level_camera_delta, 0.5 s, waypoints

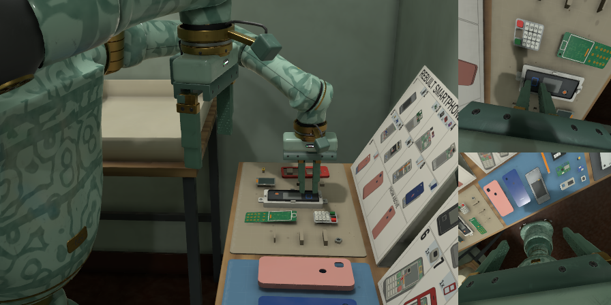R -31 266 669, 0 100 0, -32 0 -95, 110. L 161 540 1071, 1 100 0, -100 1 9, 17. Base. Camera 575, -1 39 92, 100 2 0

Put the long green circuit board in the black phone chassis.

R500500500 L500495500500500500500
